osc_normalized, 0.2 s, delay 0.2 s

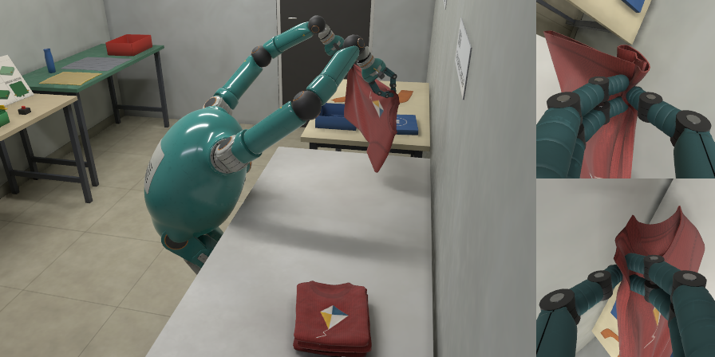R 678 -201 428, 65 1 -76, -76 -3 -65, 0, tips 0 -10 146, 12 6 146, -12 7 147. L 681 210 427, 65 -1 -76, 76 -1 65, 0, tips 0 9 145, 12 -5 147, -12 -4 146. Base. Camera -124 -1812 997, 18 87 -46, 97 -22 -4

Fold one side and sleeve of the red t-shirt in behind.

[0.000, 0.000, 0.000, 0.000, 0.000, 0.000, 1.00, 0.000, 0.000, 0.000, 0.000, 0.000, 0.000, 0.000, 0.000, 0.000, 0.000, 0.000, 0.000, 0.000, 0.000, 0.000, 1.00, 0.000, 0.000, 0.000, 0.000, 0.000, 0.000, 0.000, 0.000, 0.000, 0.014, 0.052, -0.039]
